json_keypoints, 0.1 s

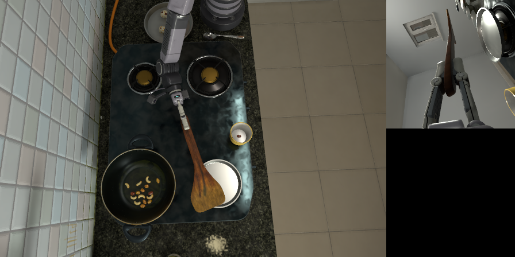R 572 309 260, 49 86 -13, -10 -10 -99, 6. Camera 734 486 1083, -20 -18 -96, -68 74 0
{"arm": {"points": [512.7, 205.6, 276.0, 573.0, 310.2, 273.2, 570.4, 307.7, 247.2]}}

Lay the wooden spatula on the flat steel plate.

{"arm": {"points": [511.6, 241.3, 239.7, 564.2, 349.6, 238.2, 562.8, 348.2, 218.3]}}
